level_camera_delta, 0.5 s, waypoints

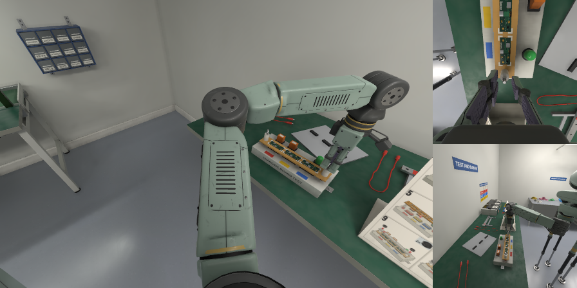R 374 411 377, 0 100 0, 76 0 65, 27. Base. Head 23 41. Camera 534, 0 66 75, 100 0 0

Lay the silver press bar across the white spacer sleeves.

R526474516500478500515 B500500500
